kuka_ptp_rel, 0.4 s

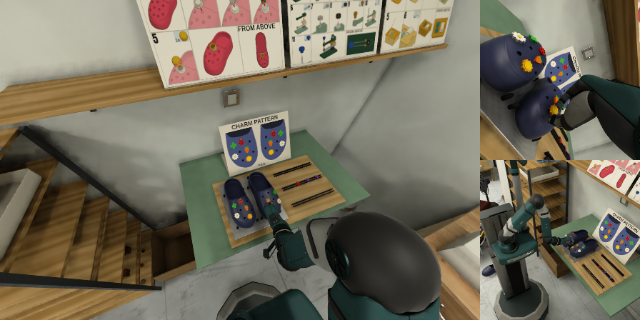R joints -73 37 141 -65 -27, 201 467 926, 41 43 -80, -11 90 43, 11, tips 15 28 125, 15 64 126, 7 44 71. Torso joints 671. Base. Head 70 50. Camera -34 245 1618, 22 60 -77, 94 -34 0

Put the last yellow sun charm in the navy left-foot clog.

PTP_REL {A1 -0.01, A2 1.42, A3 -0.85, A4 -0.59, A5 0.66}
GRIP(0.0)
